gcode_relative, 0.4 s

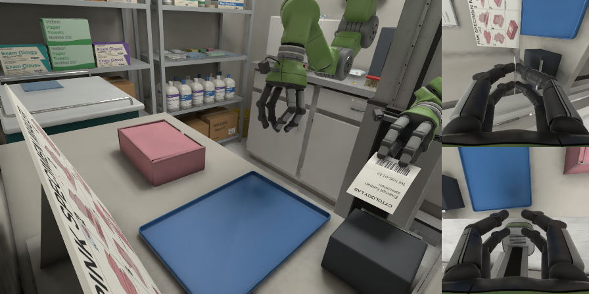R 504 -113 1037, 24 13 -96, -3 -99 -14, 20, tips 19 -18 147, 18 18 146, -18 18 147, -18 -18 147. L 471 135 1046, 95 6 -31, -31 -2 -95, 0, tips 19 4 146, 18 -6 146, -18 -6 146, -18 5 146. Base. Camera 1000 256 1279, -58 -67 -46, -77 64 5

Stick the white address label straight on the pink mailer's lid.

T1 G91 G1 X0.6 Y0.0 Z-0.3 A0.0 B0.0 C0.0 S20.0
T2 G91 G1 X29.4 Y-65.3 Z1.2 A0.0 B0.0 C-2.1 S0.0
